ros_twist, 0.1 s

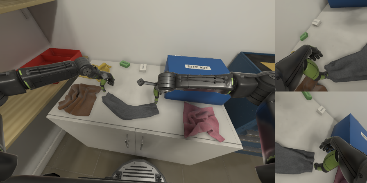R 479 -84 95, -10 1 -100, 99 -9 -10, 54, tips 15 12 124, 21 81 125, 4 82 125, -13 82 122, -28 84 110. L 547 214 95, -8 5 -100, -90 43 10, 54, tips 15 -12 124, 21 -82 125, 4 -81 125, -13 -82 121, -28 -84 110. Base. Head 3 49. Camera 102 5 574, 66 3 -75, 5 -100 0

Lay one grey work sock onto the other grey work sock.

right_twist: {linear: {x: 0.000, y: 0.000, z: 0.000}, angular: {x: 0.00, y: 0.00, z: 0.00}}
right_gripper: {position: 0.055}
right_thumb: {thumb_x: 0.000, thumb_y: 0.000, thumb_z: 0.000}
right_index: {index_x: 0.000, index_y: 0.000, index_z: 0.000}
right_middle: {middle_x: 0.000, middle_y: 0.000, middle_z: 0.000}
right_ring: {ring_x: 0.000, ring_y: 0.000, ring_z: 0.000}
right_little: {little_x: 0.000, little_y: 0.000, little_z: 0.000}
left_twist: {linear: {x: 0.000, y: 0.008, z: -0.001}, angular: {x: 0.00, y: 0.00, z: 0.30}}
left_gripper: {position: 0.055}
left_thumb: {thumb_x: 0.000, thumb_y: 0.000, thumb_z: 0.000}
left_index: {index_x: 0.000, index_y: 0.000, index_z: 0.000}
left_middle: {middle_x: 0.000, middle_y: 0.000, middle_z: 0.000}
left_ring: {ring_x: 0.000, ring_y: 0.000, ring_z: 0.000}
left_little: {little_x: 0.000, little_y: 0.000, little_z: 0.000}
cmd_vel: {linear: {x: 0.000, y: 0.000}, angular: {z: 0.00}}
head: {pan: 0.00, tilt: 0.00}
